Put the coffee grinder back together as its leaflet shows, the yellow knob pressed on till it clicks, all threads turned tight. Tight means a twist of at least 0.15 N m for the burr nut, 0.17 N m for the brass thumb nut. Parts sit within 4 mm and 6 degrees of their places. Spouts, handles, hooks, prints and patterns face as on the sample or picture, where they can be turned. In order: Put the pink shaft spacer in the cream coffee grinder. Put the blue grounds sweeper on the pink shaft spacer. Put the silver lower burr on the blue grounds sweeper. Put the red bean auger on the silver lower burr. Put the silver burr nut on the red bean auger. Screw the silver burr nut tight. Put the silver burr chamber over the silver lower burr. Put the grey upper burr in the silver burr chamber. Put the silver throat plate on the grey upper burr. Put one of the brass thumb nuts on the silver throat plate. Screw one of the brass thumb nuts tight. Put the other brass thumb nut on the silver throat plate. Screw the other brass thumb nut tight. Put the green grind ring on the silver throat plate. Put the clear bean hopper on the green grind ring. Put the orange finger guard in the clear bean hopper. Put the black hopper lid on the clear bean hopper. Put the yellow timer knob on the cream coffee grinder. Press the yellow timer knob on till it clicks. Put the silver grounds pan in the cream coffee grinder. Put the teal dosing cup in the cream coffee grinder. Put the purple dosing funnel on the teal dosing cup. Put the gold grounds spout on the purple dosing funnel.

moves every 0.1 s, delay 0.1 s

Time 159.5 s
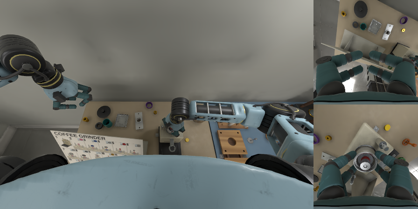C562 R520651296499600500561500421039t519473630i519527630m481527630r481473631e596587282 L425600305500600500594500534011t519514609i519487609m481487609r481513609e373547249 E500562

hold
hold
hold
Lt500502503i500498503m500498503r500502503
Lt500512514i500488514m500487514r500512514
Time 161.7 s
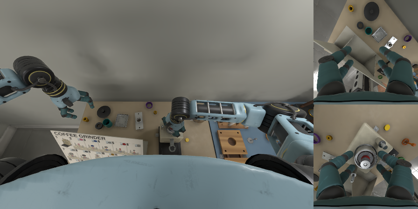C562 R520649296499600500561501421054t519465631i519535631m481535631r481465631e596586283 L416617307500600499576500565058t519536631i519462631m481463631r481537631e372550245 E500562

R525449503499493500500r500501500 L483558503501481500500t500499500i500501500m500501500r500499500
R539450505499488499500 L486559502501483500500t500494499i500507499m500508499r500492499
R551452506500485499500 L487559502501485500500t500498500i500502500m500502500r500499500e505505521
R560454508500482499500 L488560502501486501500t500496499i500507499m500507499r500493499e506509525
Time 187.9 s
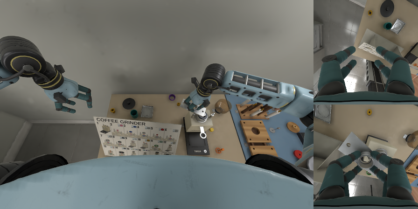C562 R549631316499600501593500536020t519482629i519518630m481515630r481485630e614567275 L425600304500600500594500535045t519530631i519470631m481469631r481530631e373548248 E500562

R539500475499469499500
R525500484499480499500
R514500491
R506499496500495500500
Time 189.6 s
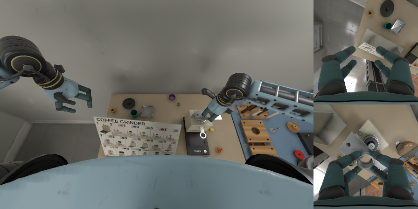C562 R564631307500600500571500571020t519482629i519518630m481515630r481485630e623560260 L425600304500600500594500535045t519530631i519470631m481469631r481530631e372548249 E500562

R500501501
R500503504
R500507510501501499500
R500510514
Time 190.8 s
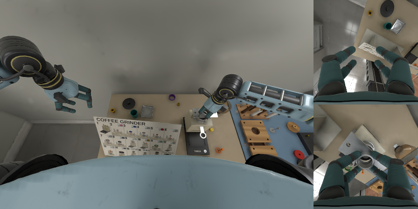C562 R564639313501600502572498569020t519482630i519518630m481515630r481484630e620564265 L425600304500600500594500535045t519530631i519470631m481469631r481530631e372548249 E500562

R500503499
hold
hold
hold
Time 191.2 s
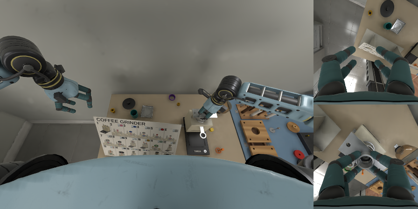C562 R564640313501600502572498569020t519482630i519518630m481515630r481484630e620564265 L425600304500600500594500535045t519530631i519470631m481469631r481530631e372548249 E500562

R500501499i501470483m501477488r501523489
R500503499
R500506499
R500508499
R500508499
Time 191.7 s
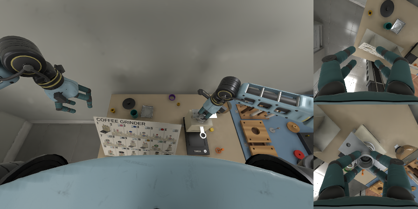C562 R564642313501600502572498569020t519482630i519518630m481515629r481484630e620565265 L425600304500600500594500535045t519530631i519470631m481469631r481530631e372548249 E500562

R500507499i501470483m501477488r501523489
R500505499i501470483m501477488r501523489
R500506499i501470483m501477488r501523489
Ri501470484m501477489r501523490
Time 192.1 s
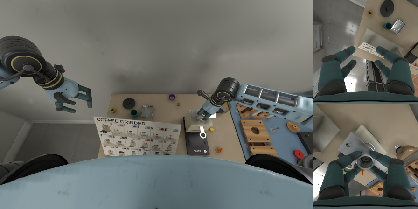C562 R565643314501600502572498569019t519482629i519518630m481515629r481485630e620565266 L425600304500600500594500535045t519530631i519470631m481469631r481530631e373548249 E500562

Ri501470483m501477488r501523489
Ri501470483m501477488r501523489
Ri500472486m500476487r500526486
hold
hold
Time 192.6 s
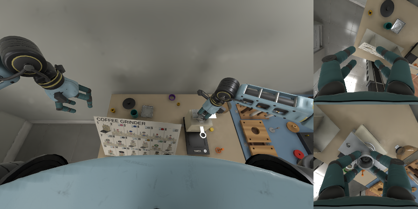C562 R565643314501600502572498569019t519483629i519518630m481515629r481485629e620565266 L425600305500600500594500535045t519530631i519470631m481469631r481530631e373548250 E500562

R500503499
R500501499
R500499499
R500497499
hold
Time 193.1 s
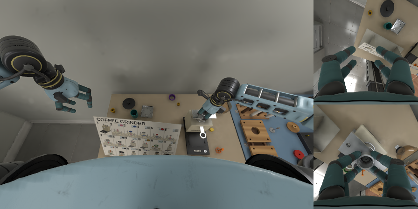C562 R564643313501600502572498569020t520483629i519518630m481515629r481485629e620565265 L425600305500600500594500535045t519530631i519470631m481469631r481530631e372548249 E500562

R500497499
hold
hold
hold
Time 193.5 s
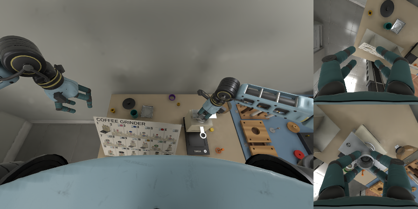C562 R564642313501600502572498569020t520483629i519518630m481515629r481485629e620565265 L425600304500600500594500535045t519530631i519470631m481469631r481530631e372548249 E500562

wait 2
R500501499
R500502499
R501502499
Rr500525487
R501501500
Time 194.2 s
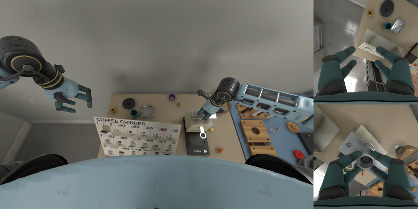C562 R564643313501600502572498569020t520483629i519518630m481515629r481485629e620565265 L425600304500600500594500535045t519530631i519470631m481469631r481530631e372548249 E500562

R500501500
R499500500
R498499499
R498499498
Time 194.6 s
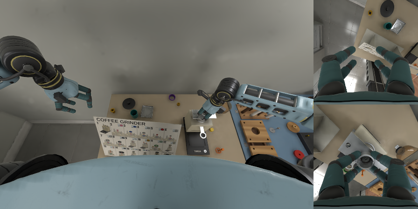C562 R564643314501600502572498569020t520483629i519518630m481515629r481485629e620565265 L425600304500600500594500535045t519530631i519470631m481469631r481530631e372548249 E500562

hold
R499500497
R500500497
R501500498
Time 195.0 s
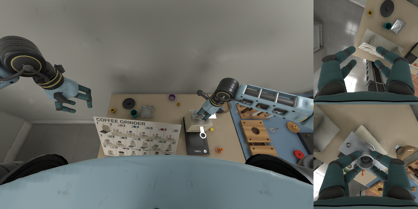C562 R564643313501600502572498569020t520483629i519518630m481515629r481485629e619565265 L425600304500600500594500535045t519530631i519470631m481469631r481530631e372548249 E500562

hold
hold
R500500500
R500501500
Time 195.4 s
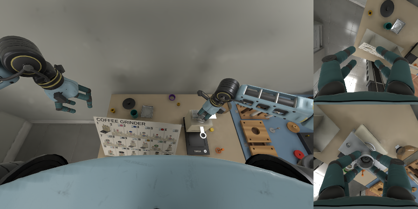C562 R565644313501600502572498569020t520483629i519518630m481515629r481485629e620565265 L425600304500600500594500535045t519530631i519470631m481469631r481530631e373548249 E500562

R500502500
R500502499
hold
hold
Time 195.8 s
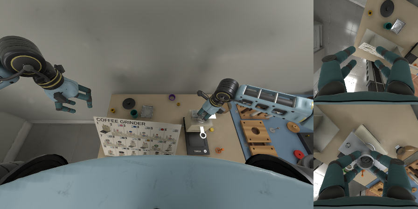C562 R564644313501600502572498569020t520483629i519518630m481515629r481485629e620566265 L425600304500600500594500535045t519530631i519470631m481469631r481530631e372548249 E500562

hold
R500500499t499513495i500477490m500481491r500519491
Rt500504499i500492498m500493498r500507498
Rt500499500i500501500m500501500r500499500
Rt500497500i500503500m500503500r500497500
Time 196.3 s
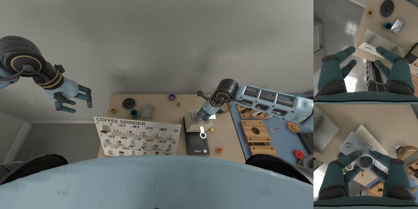C562 R564644313501600502572498569022t520482630i519520631m481516630r481484630e620566265 L425600304500600500594500535045t519530631i519470631m481469631r481530631e372548249 E500562

Rt500496500i500503500m500503500r500496500
hold
Rm500502500
Rm500502500r500498500
hold
R500497499r500498500
R500493499
R500484498r500499500
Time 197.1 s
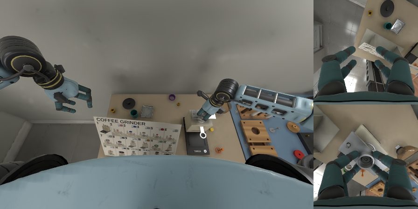C562 R564644313501600502572498569029t520477630i519523631m481521630r481480630e620566265 L425600304500600500594500535045t519530631i519470631m481469631r481530631e373548249 E500562

R499475496499500500500t499499501i500501500m500503501r500497501
R498469488498502499500i500502500
R496468477496503498500t499498501m500504501r500497501
R492477461493506496500i500502500r500497500
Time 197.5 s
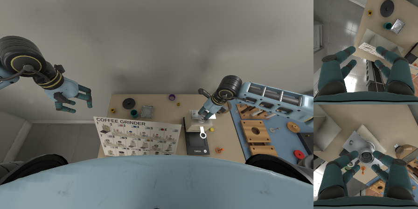C562 R564638312501600502572498569031t519476630i519524631m481523630r481477630e621564264 L425600304500600500594500535045t519530631i519470631m481469631r481530631e372548249 E500562

R490489449491508494500t500498500r500498500
R488505439489510493500t500499500
R487519435489510492500m500501500e496511503
R487531434489510492500e494517505
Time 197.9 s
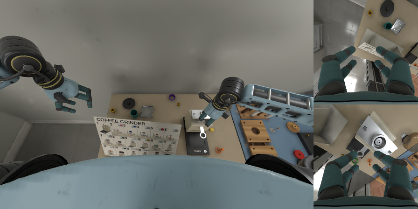C562 R562633299506600494577500564035t519475631i519525631m481525631r481475630e622563263 L425600304500600500594500535045t519530631i519470631m481469631r481530631e373548249 E500562

R487538436489510492500e491522507
R488544438489510493500
R488547440489510494500
R488550442490509495500
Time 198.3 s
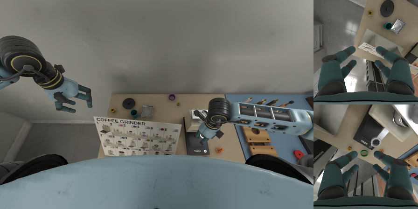C562 R558644280513597481584500555035t519475631i519526631m481526631r481475630e619569264 L425600304500600500594500535045t519530631i519470631m481469631r481530631e373548249 E500562

R489552444490509495500
R489554446491508495500
R490555448491508495500
R491553452492507496500
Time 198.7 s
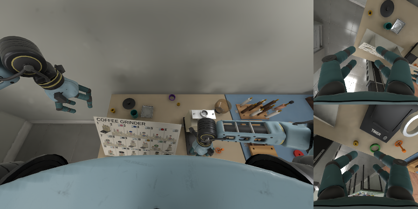C562 R554662260517593468589500546035t519475631i519526631m481526631r481475630e613582265 L425600304500600500594500535045t519530631i519470631m481469631r481530631e373548249 E500562

R492548457493507497500
R494537466494505498500
R496526476496504499500
R497515486
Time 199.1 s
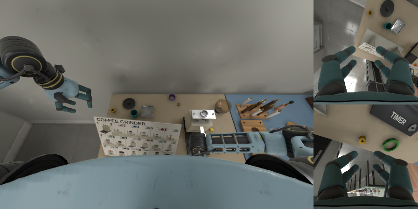C562 R552676248518590460592500540035t519475631i519526631m481526631r481475630e608589264 L425600304500600500594500535045t519530631i519470631m481469631r481530631e373548249 E500562

R499507492
hold
hold
hold
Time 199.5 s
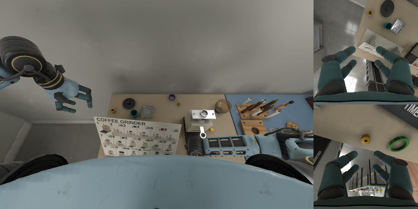C562 R551679245517589458592500538035t519475631i519526631m481526631r481475630e607591263 L425601304500600500594500535045t519530631i519470631m481469631r481530631e373548249 E500562

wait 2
R501503500t500502500i500497500m500497500r500502500
R501507500t500506499i500490498m500490498r500509498
R501514499t500502500i500496500m500496500r500504500
R501520499t500498501i500502501m500502501r500498501
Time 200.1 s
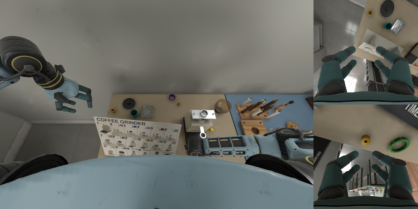C562 R551680245517589458592500538026t519478630i519521630m481521630r481479630e607592263 L425601304500600500594500535045t519530631i519470631m481469631r481530631e373548249 E500562

R500522499t500497501i500505501m500505501
R500521499
R500518499
R501515499
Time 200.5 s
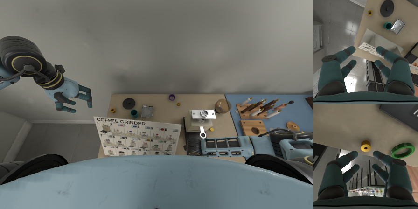C562 R551687245517589458592500538033t519476631i519524631m481524631r481476631e604594263 L425601304500600500594500535045t519530631i519470631m481469631r481530631e373548249 E500562

R501510499
R501506499
hold
R500502500
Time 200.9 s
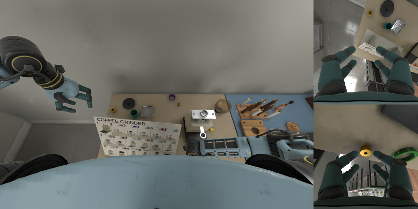C562 R551690245517589458592500538033t519476631i519525631m481525631r481476631e603596263 L425601304500600500594500535045t519530631i519470631m481469631r481530631e373548249 E500562

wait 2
R500500499
hold
Rt500506500i500494500m500494500r500506500
Rt500512500i500488500m500488500r500512500
